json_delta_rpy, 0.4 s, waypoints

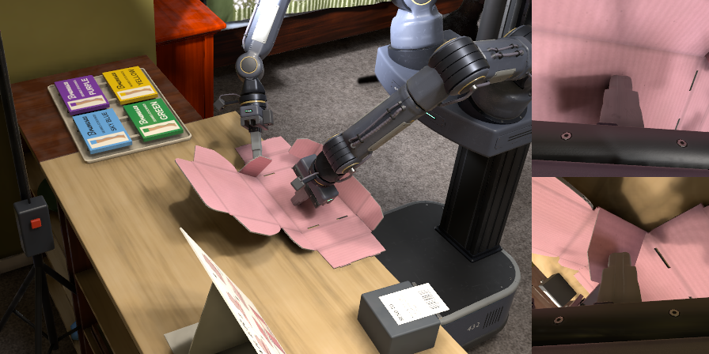R 592 -75 775, 24 65 -72, -56 -52 -65, 0. L 560 65 731, 15 -48 -87, 8 -87 49, 0. Base. Camera 1367 1221 1870, -42 -68 -61, -87 50 4

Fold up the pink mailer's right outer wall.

{"right": {"position": {"x": -59.7, "y": -33.7, "z": -9.7}, "rotation": {"roll": 4.9, "pitch": -9.5, "yaw": -4.4}}, "left": {"position": {"x": -3.1, "y": -0.6, "z": -5.3}, "rotation": {"roll": 0.3, "pitch": 0.4, "yaw": -0.1}}, "base": {"forward": 0.0, "left": 0.1, "turn_left": 0.0}}
